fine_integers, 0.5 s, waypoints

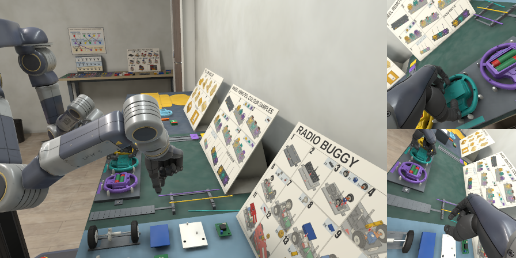R 502 -339 123, 0 0 -100, 35 94 0, 5, tips 15 32 125, 15 61 125, 6 44 74, -10 40 66, -21 39 60. L 379 0 38, 3 0 -100, -100 -1 -3, 23, tips 17 -21 107, 17 -73 108, 6 -43 67, -9 -41 59, -22 -41 53. Base. Camera 492 -911 473, 15 93 -34, 99 -17 -2
50198,-33924,12289,-5541,-30919,4,526,1499,3229,12458,1545,6113,12509,639,4397,7450,-1010,4009,6608,-2131,3927,5981,37907,-14,3802,-22198,21924,-278,2252,1698,-2067,10655,1686,-7297,10829,647,-4341,6678,-947,-4095,5881,-2203,-4050,5273,0,0,0

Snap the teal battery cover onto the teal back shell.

50195,-33908,12297,-5541,-30918,10,526,1539,3253,12442,1526,6148,12487,635,4386,7469,-1017,3999,6642,-2056,3882,5973,37936,-26,4461,-22196,21921,-279,2230,1695,-2088,10651,1686,-7297,10729,646,-4363,7392,-947,-3995,6481,-2103,-3924,5966,15,-17,-2
